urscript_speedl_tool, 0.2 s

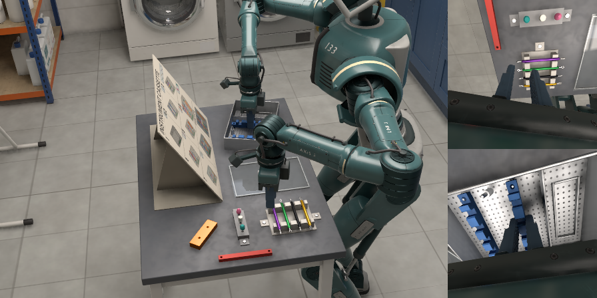R 30 1120 1610, 0 100 1, 18 -1 98, 13. L 65 1018 1129, 0 100 0, 17 0 98, 26. Base. Camera 1968, -3 60 80, 100 5 0

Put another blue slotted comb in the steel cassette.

speedl(in_tool([0.000, 0.001, 0.019, 0.00, 0.00, 0.00]), a=5) # right
rq_move(255) # right
speedl(in_tool([0.000, 0.000, 0.000, 0.00, 0.00, 0.00]), a=5) # left
rq_move(194) # left
set_base([0.000, 0.000, 0.00])
